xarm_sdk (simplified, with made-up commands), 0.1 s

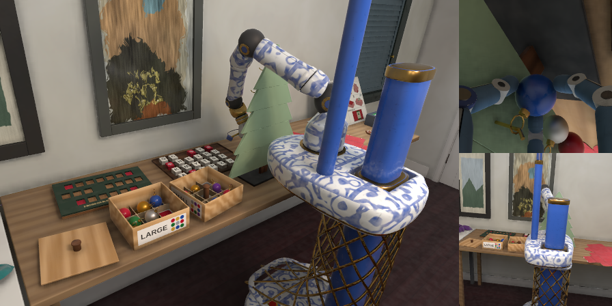R 378 -7 92, -52 -19 -83, 58 -79 -18, 44, tips 0 -29 147, 26 15 147, -26 15 147. Base. Camera -538 944 707, 69 -59 -43, -63 -78 6
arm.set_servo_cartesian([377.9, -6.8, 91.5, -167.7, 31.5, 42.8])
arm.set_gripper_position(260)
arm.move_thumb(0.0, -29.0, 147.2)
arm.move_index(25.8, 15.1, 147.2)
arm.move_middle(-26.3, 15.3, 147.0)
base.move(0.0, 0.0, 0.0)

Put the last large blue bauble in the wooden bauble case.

arm.set_servo_cartesian([378.0, -6.7, 91.5, -167.7, 31.5, 42.8])
arm.set_gripper_position(167)
arm.move_thumb(0.0, -24.7, 145.4)
arm.move_index(20.6, 12.0, 145.4)
arm.move_middle(-21.1, 12.2, 145.2)
base.move(0.0, 0.1, 0.0)
